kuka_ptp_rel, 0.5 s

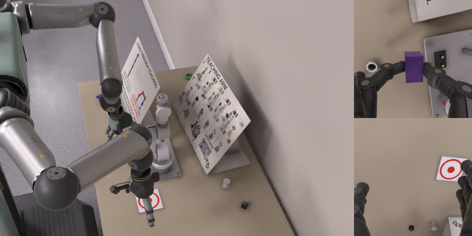R joints 118 74 -127 118 -77 2 33, 418 -407 200, 0 1 -100, -15 99 1, 126, tips 0 -74 144, 23 72 147, 0 72 146, -23 72 147. L joints 89 2 -119 101 -72 -20 -4, 456 18 76, 26 14 -96, 94 -26 22, 17, tips 0 19 143, 23 -87 141, 0 -16 145, -23 -79 145. Torso joints 700. Base. Camera 255 -1233 1432, 22 67 -71, 96 -28 3

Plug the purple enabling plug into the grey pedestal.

R: PTP_REL {A1 -0.04, A2 -0.03, A3 -0.03, A4 -0.08, A5 0.06, A6 0.00, A7 -0.05}
R: GRIP(125.7)
L: PTP_REL {A1 -0.50, A2 -4.84, A3 1.08, A4 -12.82, A5 0.31, A6 5.59, A7 -3.26}
L: GRIP(2.5)
